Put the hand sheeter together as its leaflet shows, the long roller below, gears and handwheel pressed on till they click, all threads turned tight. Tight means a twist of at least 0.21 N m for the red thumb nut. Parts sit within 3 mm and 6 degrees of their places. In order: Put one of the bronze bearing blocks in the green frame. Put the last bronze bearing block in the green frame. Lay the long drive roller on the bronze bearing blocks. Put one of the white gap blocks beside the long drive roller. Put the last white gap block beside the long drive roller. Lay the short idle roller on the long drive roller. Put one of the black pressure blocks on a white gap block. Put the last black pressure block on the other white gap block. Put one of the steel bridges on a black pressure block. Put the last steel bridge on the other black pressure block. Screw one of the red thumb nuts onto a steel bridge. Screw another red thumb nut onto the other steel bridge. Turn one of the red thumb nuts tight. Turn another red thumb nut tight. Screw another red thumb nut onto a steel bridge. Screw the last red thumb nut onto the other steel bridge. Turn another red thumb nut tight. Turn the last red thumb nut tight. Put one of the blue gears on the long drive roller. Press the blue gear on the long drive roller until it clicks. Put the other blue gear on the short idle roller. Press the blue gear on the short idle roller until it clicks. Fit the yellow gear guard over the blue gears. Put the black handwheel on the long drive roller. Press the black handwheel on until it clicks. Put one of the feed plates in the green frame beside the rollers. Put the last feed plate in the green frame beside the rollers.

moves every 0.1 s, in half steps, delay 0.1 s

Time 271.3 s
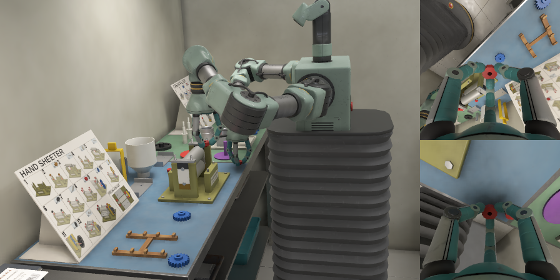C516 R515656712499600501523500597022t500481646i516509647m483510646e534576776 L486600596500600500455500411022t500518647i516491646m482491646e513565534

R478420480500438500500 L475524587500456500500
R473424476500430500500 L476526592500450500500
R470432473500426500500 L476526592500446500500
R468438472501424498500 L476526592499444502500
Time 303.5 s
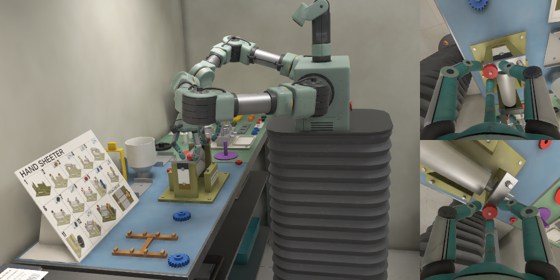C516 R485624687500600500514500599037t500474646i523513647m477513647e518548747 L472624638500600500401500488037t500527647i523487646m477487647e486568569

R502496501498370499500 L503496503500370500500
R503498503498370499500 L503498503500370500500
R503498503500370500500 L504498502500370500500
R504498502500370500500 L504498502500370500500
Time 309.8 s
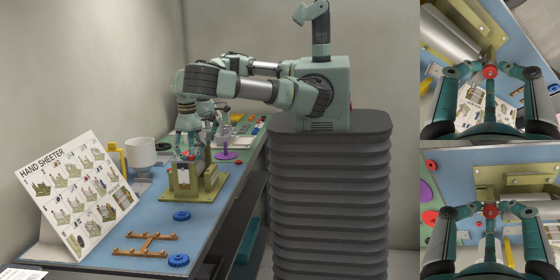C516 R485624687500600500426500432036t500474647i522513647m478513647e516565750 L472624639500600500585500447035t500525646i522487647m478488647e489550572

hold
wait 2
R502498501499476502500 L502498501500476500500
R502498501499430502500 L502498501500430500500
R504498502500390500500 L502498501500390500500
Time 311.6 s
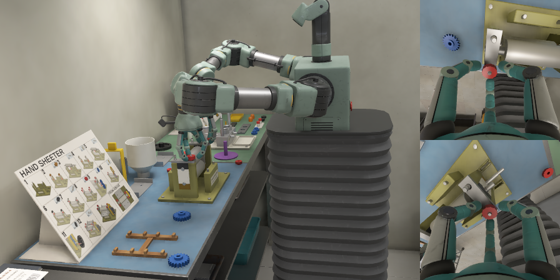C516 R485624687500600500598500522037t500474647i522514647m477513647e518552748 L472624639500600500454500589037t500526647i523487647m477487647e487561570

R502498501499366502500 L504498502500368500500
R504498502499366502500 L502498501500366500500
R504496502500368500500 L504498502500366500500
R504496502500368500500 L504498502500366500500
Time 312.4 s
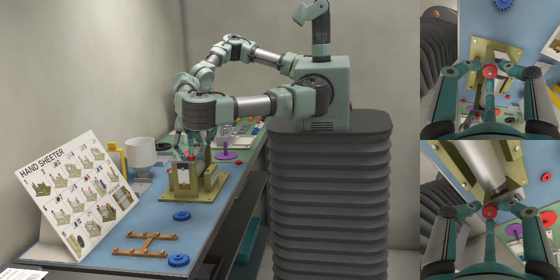C516 R485624687500600500464500593037t500474647i522514647m477513647e518547746 L472624639500600500419500442037t500526647i523487647m477487647e486571570

R504498502498366499500 L504498502498366499500
R502496501500366500500 L503496503500366500500
R502496501500368500500 L502498501500368500500
R502498501499392502500 L504498502500392500500
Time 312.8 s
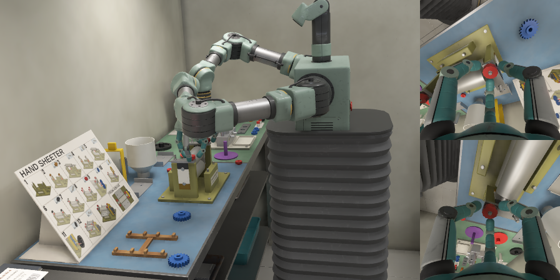C516 R485624687500600500406500534037t500474647i522514647m477513647e519545746 L472624639500600500492500400037t500526647i523487647m477487647e485576571

R504498502500438500500 L504498502500438500500
hold
R504498502500496500500
hold
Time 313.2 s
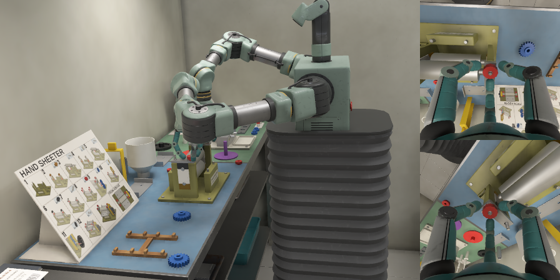C516 R485624687500600500400500497037t500474647i522514647m477513647e519544745 L472624639500600500529500404037t500526647i523487647m477487647e485580571

hold
R504496502t500505500i495497500m504497500 L502496501t500495500i495503500m504502500
hold
Rt500505500i495497500m504497500 Lt500495500m504502500
R504496502498508499500t500505500i495497500m505497500 L503496499499506502500t500495500i495503500m504502500
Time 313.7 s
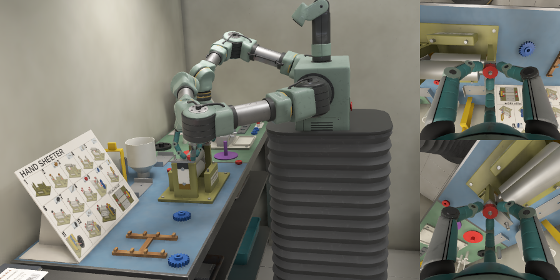C516 R485624687500600500400500497028t500478647i519511647m480511647e519544745 L472624639500600500529500404029t500522647i519489647m480489647e485579571

R504498502500546500500t500505500i499499499 L502498501499546502500t500499500i495503500m504502500
R504498502500590500500t500503498i495497497m504498498 L504498502500590500500t500499500i499501500m502501500
R502498501500620500500t500506496i489494494m508495495 L504498502500620500500t500494497i493505496m506504497
R502498501500628500500t500510494i483492491m513491492 L502498501500628500500t500489495i488508493m512507494
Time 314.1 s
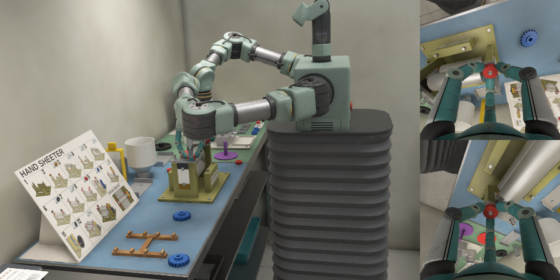C516 R485624687500600500405500532024t500481647i519510647m483511647e519545746 L472624639500600500493500400025t500521647i517490647m482490647e485577571

R502498501500630500500t500512495i481491491m514490492 L502496501500628500500t500486494i485510491m517508491
R504496502500630500500i483493491m514491492 L502496501500628500500t500487494
R504496502500630500500i483493492 L502496501500630500500
R503496503500630500500 L504496502499630502500
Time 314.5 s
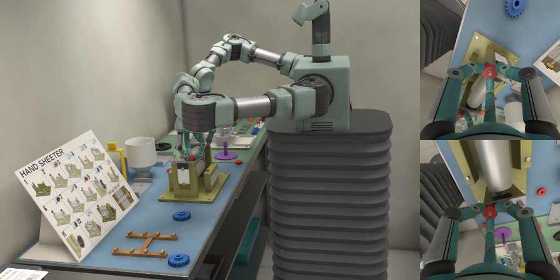C516 R485624687500600500460500592022t500481646i517509646m484510646e519546746 L472624638500600500422500437022t500519646i516490646m483491646e486572570

R503496503500630500500 L504496502499630502500t500490496i488509493m513507493
R503496503500622500500 L504496502500622500500t500492497i491508495m511505495
R504496502500584500500 L504496502500584500500
R504496502500540500500 L504496502500540500500
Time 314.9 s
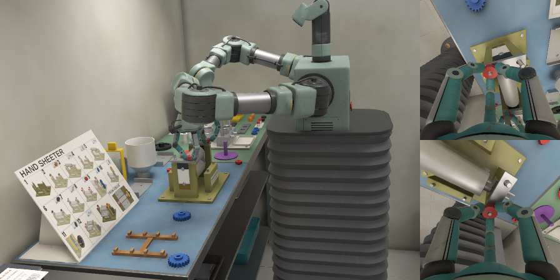C516 R485624687500600499537500593022t500481646i517509646m484510646e518549747 L472624638500600500401500512022t500519646i516490646m483491646e486567570

Lt500491496
Lt500490495i489509493m513505493
Ri482494492m513490492 Lt500488495i488510493m514506493
Lt500487494i486511491m516507491
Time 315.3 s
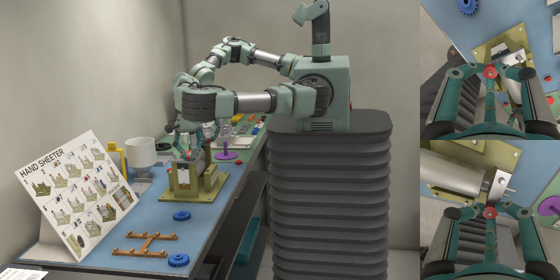C516 R485624687500600499546500589022t500481646i517509646m484510646e518549747 L472624638500600500402500522022t500519646i516490646m483491646e486566570

hold
Lm516507492
Li487511492
R505494504
hold
Rt500512494i482495491
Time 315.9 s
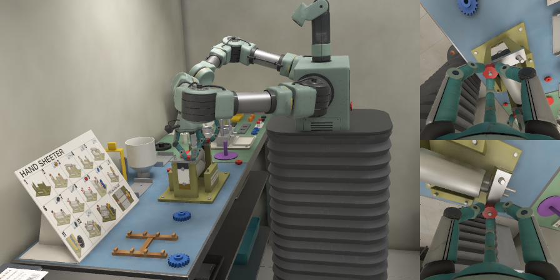C516 R485624687500600499546500589022t500481646i516509646m483509646e518549747 L472624638500600500402500521022t500519646i516490646m483491646e486566570

R504496502
hold
R506496502500512500500t500518491i476491486m521487487 L503494503500510500500t500482491i480515487m523510487
R506494502500528500500t500519490i474489484m523486485 L504494502500528500500t500480489i478517484m525512484
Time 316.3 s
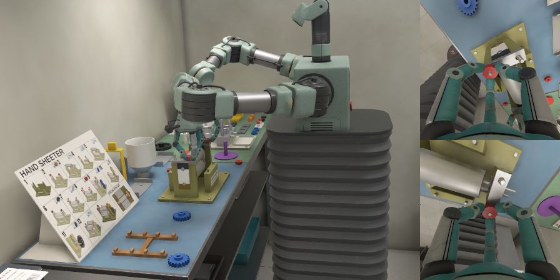C516 R485624687500600499546500589022t500481646i516509646m483509646e518549747 L472624638500600500402500522022t500519646i516490646m483491646e486566570

R506494502500544500500t500520489m523485484 L504496502500544500500i477517484m525512484
R506494502500550500500 L504494502499550502500
R506494502500552500500 L504494502499552502500
R506494502500552500500 L504494502500552500500
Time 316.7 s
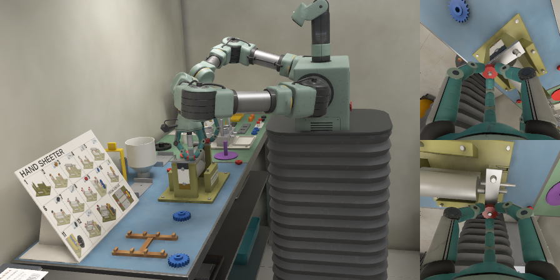C516 R485624687500600499568500574021t500481646i516509646m484509646e518549748 L472624638500600500412500547021t500518646i516491646m484491646e486564570

R504494502500552500500 L504494502500552500500
R506494502500552500500 L504494502500550500500
R506494502500552500500 L504494502500550500500
R505494504500554500500 L504494502500552500500
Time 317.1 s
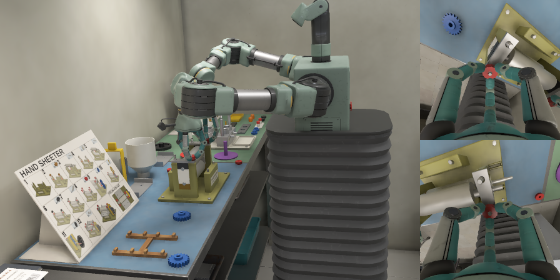C516 R485624687500600499588500548021t500482646i516509646m484509646e518550748 L472624638500600500431500573021t500518646i516491646m484491646e486563570

R505494504500554500500 L504494502500552500500
R506494502500552500500 L504494502499552502500
R504494502500552500500 L504494502500552500500
R504494502500552500500 L504494502500552500500
